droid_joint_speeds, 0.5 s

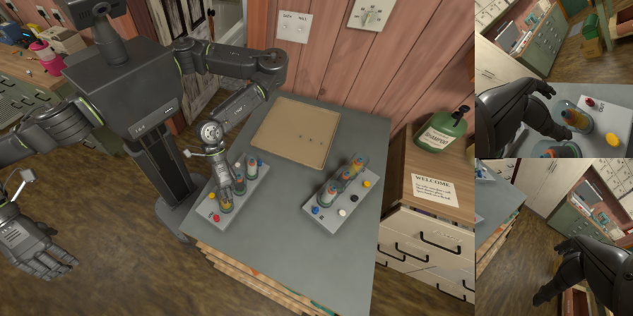R joints 108 113 -81 140 -91 79 -152, 324 -383 1173, 0 0 -100, 100 0 0, 81, tips 13 -10 103, 18 89 104, 3 90 105, -11 90 102, -24 88 86. L joints 92 28 -103 125 47 -71 83, 433 -10 1028, 0 0 -100, -91 42 0, 68, tips 13 1 105, 20 -79 105, 6 -79 105, -8 -34 55, -18 -33 50. Torso joints 799. Base. Camera 697 -198 1651, -41 41 -81, 75 67 -4

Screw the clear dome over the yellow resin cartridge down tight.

[0.00, 0.00, 0.00, 0.00, 0.00, 0.01, 0.00, 0.00, 0.000, 0.000, 0.000, 0.000, 0.000, 0.000, 0.000, 0.000, 0.000, 0.000, 0.000, 0.000, 0.000, 0.000, 0.000, -0.07, -0.02, -0.10, -0.04, -0.14, 0.06, 0.06, 0.15, 0.000, 0.000, 0.000, 0.000, 0.000, 0.000, 0.000, 0.000, 0.000, 0.000, 0.000, 0.000, 0.000, 0.000, 0.000, -0.001, 0.000, 0.000, 0.000]
